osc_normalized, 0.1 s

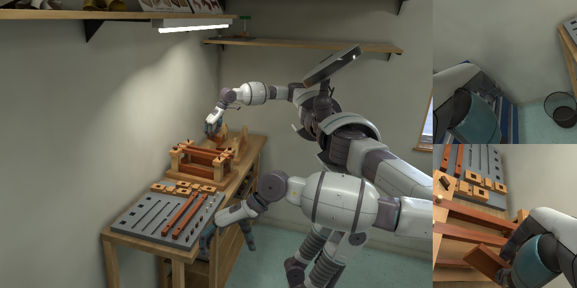R 514 -558 244, 2 -24 -97, 80 59 -13, 6, tips 21 45 152, 30 71 155, 6 72 154. L 479 497 266, 0 0 -100, -100 0 0, 119, tips 22 14 152, 30 -130 154, 6 -130 154. Base. Camera 547 1305 920, -3 -93 -37, -100 2 2

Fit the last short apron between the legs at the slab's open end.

[-0.059, -0.148, -0.001, -0.008, 0.006, 0.058, 1.00, 0.000, 0.000, 0.000, 0.000, 0.000, 0.000, 0.000, 0.000, 0.000, 0.000, 0.000, 0.000, 0.000, 0.000, 0.000, -1.00, 0.000, 0.000, 0.000, 0.000, 0.000, 0.000, 0.000, 0.000, 0.000, 0.000, 0.000, 0.000]
